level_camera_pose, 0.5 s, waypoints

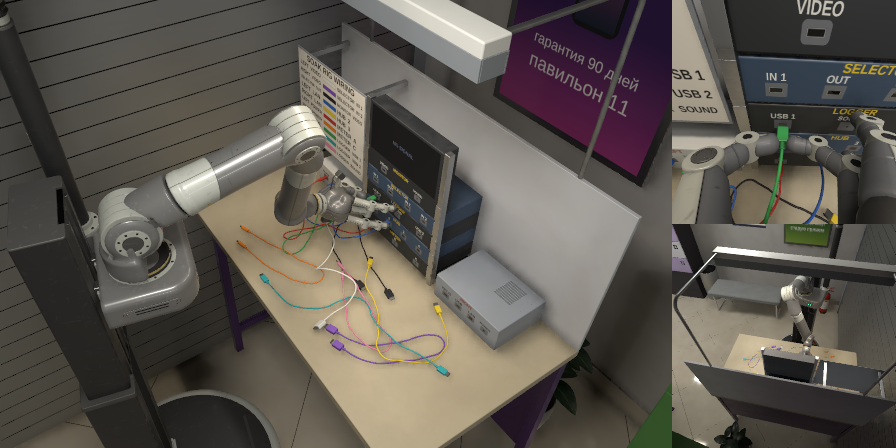R 92 1178 1354, 79 35 51, 54 0 -84, 8, tips 0 -18 158, 30 94 176, 0 13 160, -30 95 176. Camera 1338, 0 69 73, 100 0 0
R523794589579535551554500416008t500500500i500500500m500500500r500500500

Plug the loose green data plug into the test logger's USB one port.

R525794590580532550553500415000t500511493m500482489
